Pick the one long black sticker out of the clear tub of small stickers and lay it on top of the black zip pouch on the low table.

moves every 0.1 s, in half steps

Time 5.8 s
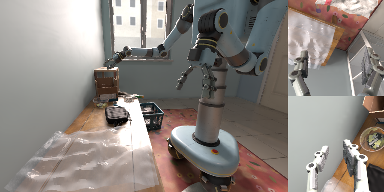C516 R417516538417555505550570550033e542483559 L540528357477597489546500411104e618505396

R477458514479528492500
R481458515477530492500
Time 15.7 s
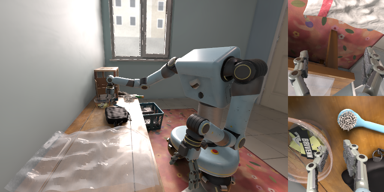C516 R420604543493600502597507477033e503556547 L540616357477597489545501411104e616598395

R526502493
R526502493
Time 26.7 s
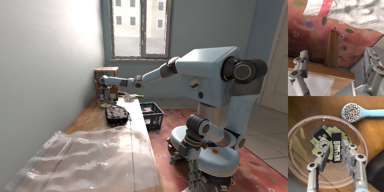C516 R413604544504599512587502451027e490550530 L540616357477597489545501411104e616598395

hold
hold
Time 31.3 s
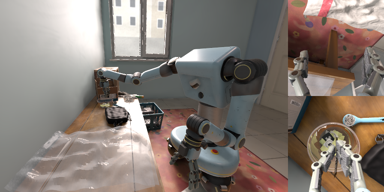C516 R412586547507598518587502451002e486543530 L540616357477597489545501411104e616598395

R503494496499514504500
R503488492501522508500
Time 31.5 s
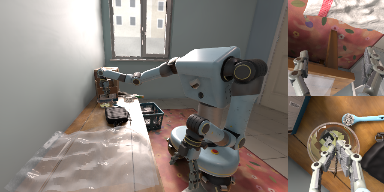C516 R412586547507598517584503446002e486544530 L540616357477597489545501411104e616598395

R506484491501532514500
R506480487502540523500
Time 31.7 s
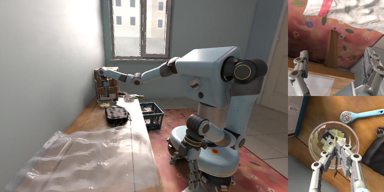C516 R413584546504598517577508437002e488546532 L540616357477597489545501411104e616598395

R511478482499546530500
R513480476495546538500
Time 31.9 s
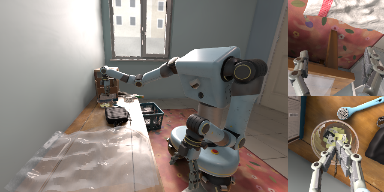C516 R413582545498598518568515428002e492550537 L540616357477597489545501411104e616598395

R513482474492546543500
R514486470488544545500
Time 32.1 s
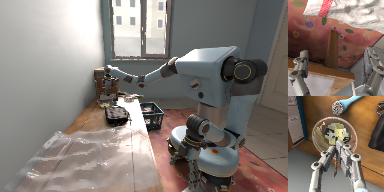C516 R415579541482597518547525415002e498552545 L540616357477597489545501411104e616598395

R516490466483540546500
R517492464480538545500
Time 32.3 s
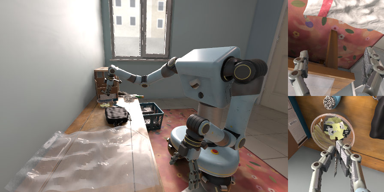C516 R417578538468593518528527408002e505552553 L540616357477597489545501411104e616598395

R519492461476538544500
R522494457472538544500
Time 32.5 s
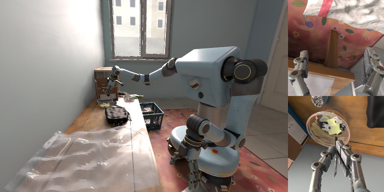C516 R419577534455588516510523403002e511548562 L540616357477597489545501411104e616598395

R525496454466538539500
R528500448460538531500
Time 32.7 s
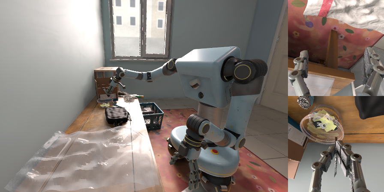C516 R421576529444582514493512401002e516542569 L540616357477597489545501411104e616598395

R530504445457540525500
R533506443454542516500
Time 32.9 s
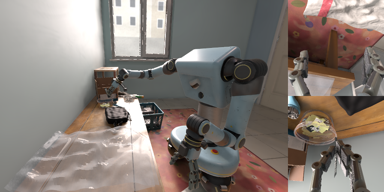C516 R425576523438578510477495403002e518537572 L540616357477597489545501411104e616598395

R533508443453542510500
R532512445450540505500
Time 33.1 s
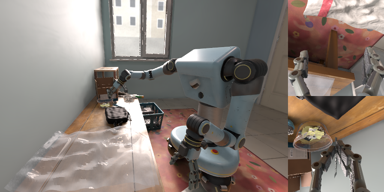C516 R429577517437577507463477410002e518540571 L540616357477597489545501411104e616598395

R532516445449538503500
R532516447445534500500
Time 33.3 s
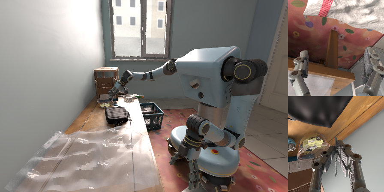C516 R432578511436577501451460423002e519543571 L540616357477597489545501411104e616598395

R530518449443532500500
R529518450444532496500
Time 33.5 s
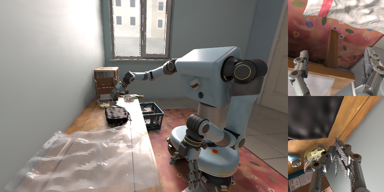C516 R435580507436576495444449435002e520540573 L540616357477597489545501411104e616598395

R527522452444530494500
R527524454445530492500
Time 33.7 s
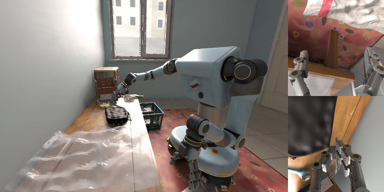C516 R438582501436576487436438454002e521539573 L540616357477597489545501411104e616598395

R526524456445532488500
R523526462450534487500
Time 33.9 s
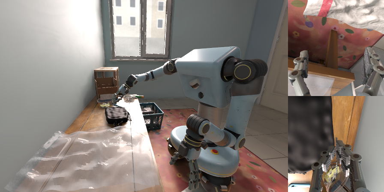C516 R442585495437574477428433481002e523541574 L540616357477597489545501411104e616598395

R521526465454534487500
R516524470461530489500
